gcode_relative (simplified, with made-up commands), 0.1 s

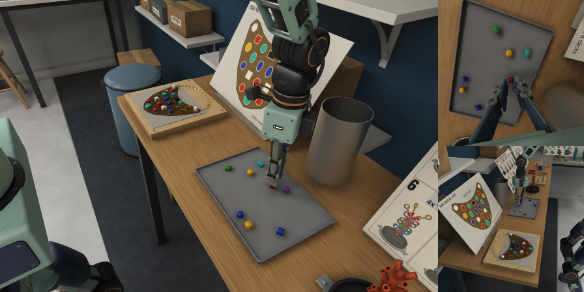R 523 -80 47, 0 0 -100, 89 46 0, 17. Base. Camera 163 -380 489, 44 64 -63, 83 -56 2

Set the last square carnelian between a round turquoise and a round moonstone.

G91 G1 X0.3 Y-1.1 Z-4.3 A0.0 B0.0 C-1.0 S17.0
